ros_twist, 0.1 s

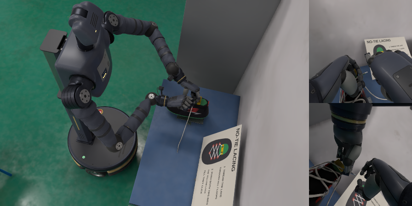R 591 -4 192, 84 -16 -52, 55 25 80, 5, tips 18 33 107, 18 61 108, 6 44 74, -10 40 66, -22 39 59. L 594 36 173, 29 -64 -72, -93 -1 -36, 0, tips 18 -37 106, 19 -52 108, 6 -44 67, -10 -41 60, -22 -41 54. Base. Camera 519 -818 1637, -8 48 -87, 97 23 4

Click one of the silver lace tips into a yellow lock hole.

right_twist: {linear: {x: 0.008, y: -0.099, z: 0.003}, angular: {x: 0.61, y: -0.05, z: 0.08}}
right_gripper: {position: 0.005}
right_thumb: {thumb_x: 0.000, thumb_y: 0.000, thumb_z: 0.000}
right_index: {index_x: 0.000, index_y: 0.000, index_z: 0.000}
right_middle: {middle_x: 0.000, middle_y: 0.000, middle_z: 0.000}
right_ring: {ring_x: 0.000, ring_y: 0.000, ring_z: 0.000}
right_little: {little_x: 0.000, little_y: 0.000, little_z: 0.000}
left_twist: {linear: {x: 0.000, y: -0.008, z: 0.037}, angular: {x: -0.14, y: -0.03, z: 0.16}}
left_gripper: {position: 0.000}
left_thumb: {thumb_x: 0.000, thumb_y: 0.000, thumb_z: 0.000}
left_index: {index_x: 0.000, index_y: 0.000, index_z: 0.000}
left_middle: {middle_x: 0.000, middle_y: 0.000, middle_z: 0.000}
left_ring: {ring_x: 0.000, ring_y: 0.000, ring_z: 0.000}
left_little: {little_x: 0.000, little_y: 0.000, little_z: 0.000}
cmd_vel: {linear: {x: 0.000, y: 0.000}, angular: {z: 0.00}}
